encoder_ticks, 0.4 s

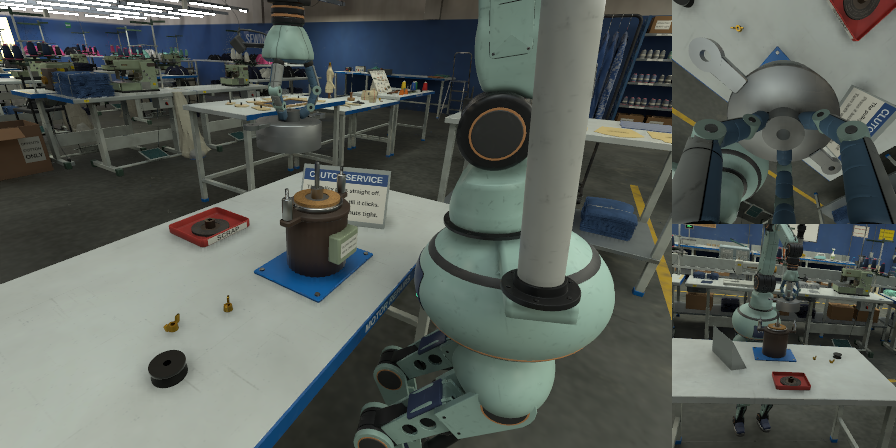R joints 1 -7 115 1 62 88, 350 -2 361, 1 1 -100, 2 -100 -1, 35, tips 0 -26 146, 21 13 146, -22 13 145. Torso joints 241. Base. Camera 18 650 467, 29 -85 -44, -94 -34 3
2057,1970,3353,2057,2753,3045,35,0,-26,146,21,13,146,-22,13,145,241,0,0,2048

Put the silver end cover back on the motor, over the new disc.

2115,1906,3466,2066,2710,2982,20,0,4,130,-13,-9,120,11,-8,122,241,0,0,2048
